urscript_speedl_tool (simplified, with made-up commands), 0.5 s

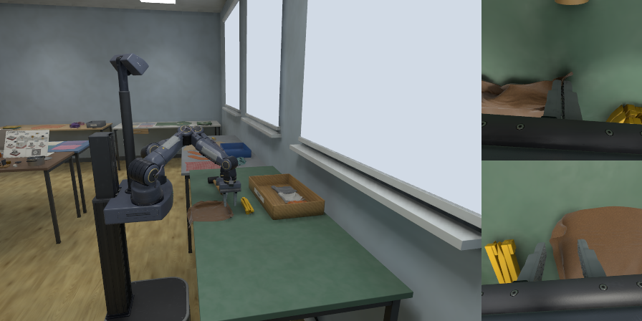R -57 611 1449, 0 100 0, -98 0 -21, 42. L -98 667 1676, -3 94 -35, 97 10 20, 2. Base. Camera 688, 0 25 97, 100 0 0

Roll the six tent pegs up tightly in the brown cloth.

right: speedl(in_tool([0.007, 0.002, 0.061, 0.01, 0.02, 0.01]), a=5)
right: rq_move(170)
left: speedl(in_tool([0.000, 0.000, 0.000, 0.00, 0.00, 0.00]), a=5)
left: rq_move(255)
set_base([0.000, 0.000, 0.000])
